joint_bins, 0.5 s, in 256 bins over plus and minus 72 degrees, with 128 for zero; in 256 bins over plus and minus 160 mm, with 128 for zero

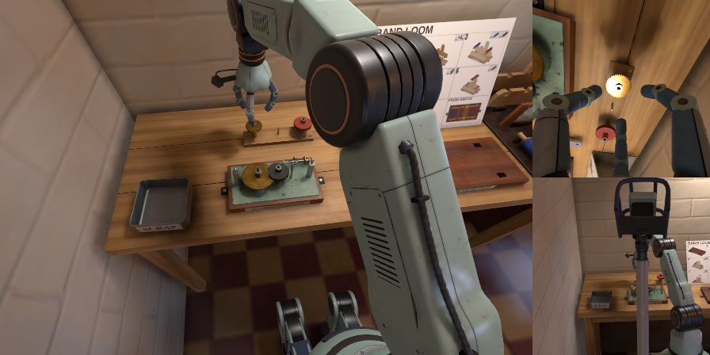R joints -15 35 58 -3 75 32, 587 160 115, 1 1 -100, 96 -28 1, 64, tips 0 -40 147, 35 20 147, -35 20 147. Torso joints 158. Base. Camera 52 200 575, 55 -8 -83, -14 -99 0

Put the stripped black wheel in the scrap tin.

127 96 177 128 112 114 114 128 128 128 128 128 128 128 128 128 128 128 128 128
